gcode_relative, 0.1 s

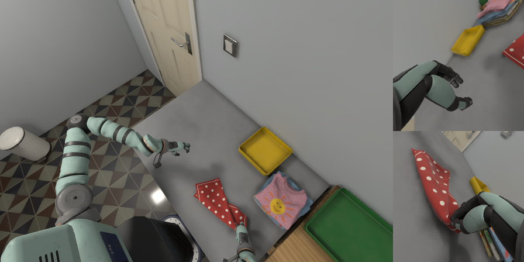R 462 -177 48, 9 10 -99, 67 73 14, 0, tips 11 37 103, 18 43 104, 4 44 104. L 476 234 149, 10 -3 -99, -95 30 -10, 32, tips 13 -17 104, 17 -62 105, 4 -62 105. Base. Camera 394 -127 983, 22 43 -88, 78 -61 -11

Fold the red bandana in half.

T2 G91 G1 X-0.3 Y-7.7 Z-4.8 A-0.3 B-0.4 C-0.4 S33.2
T2 M100 (index) 0.0 -1.6 0.0
T2 M100 (middle) 0.0 -1.0 0.0
